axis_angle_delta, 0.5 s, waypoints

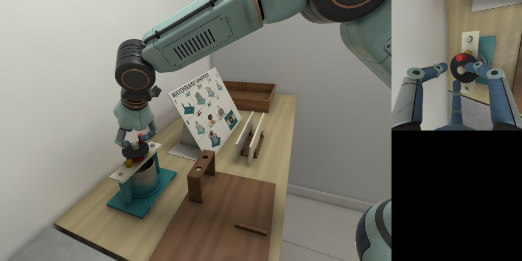R 645 245 206, 51 -16 -85, -80 28 -53, 39, tips 0 -28 146, 24 14 146, -24 13 146. Base. Camera 170 538 498, 56 -68 -48, -79 -61 -6

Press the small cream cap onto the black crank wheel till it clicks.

position: -4.6 -1.7 6.0; gripper: 5.9; thumb: 0.0 -0.9 0.0; index: 0.9 0.6 0.0; middle: -0.9 0.6 0.1
